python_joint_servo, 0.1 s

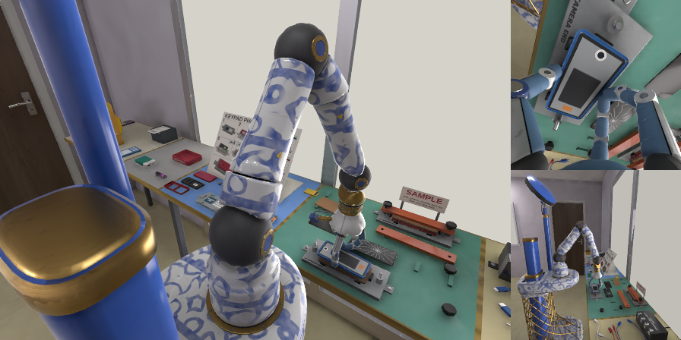R joints -5 31 -25 131 34 22 -46, 389 -103 41, 2 -1 -100, 100 -4 2, 47, tips 0 -58 145, 5 18 140, -7 18 141. Torso joints 544. Base. Camera -211 -231 623, 71 51 -48, 57 -82 -3
arm.servo_j([-0.086, 0.537, -0.435, 2.294, 0.599, 0.389, -0.808])
arm.gripper.move(0.047)
arm.move_thumb(0.000, -0.058, 0.145)
arm.move_index(0.005, 0.018, 0.140)
arm.move_middle(-0.007, 0.018, 0.141)
torso.move(0.544)
base.move(0.000, 0.000, 0.000)

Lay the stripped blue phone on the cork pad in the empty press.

arm.servo_j([-0.100, 0.540, -0.446, 2.301, 0.593, 0.370, -0.798])
arm.gripper.move(0.032)
arm.move_thumb(0.000, -0.016, 0.137)
arm.move_index(-0.008, -0.006, 0.126)
arm.move_middle(0.006, -0.005, 0.127)
